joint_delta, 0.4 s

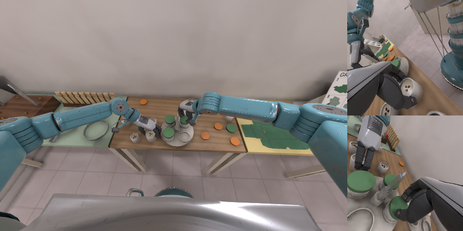R joints 74 31 -92 99 43 -49 43, 503 -44 864, 1 1 -100, 78 63 1, 30, tips 16 25 124, 21 69 125, 4 70 125. L joints 62 45 -81 95 95 -51 -56, 419 136 822, 0 0 -100, 6 100 0, 45, tips 15 -17 124, 21 -78 125, 4 -76 125. Torso joints 326. Base. Head 2 53. Camera 135 3 1373, 60 2 -80, 4 -100 0

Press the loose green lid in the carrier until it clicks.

R486498495485492511496505t499496501i500503501m500501500 L501498501497502498498486t502482496i500514497m500506499
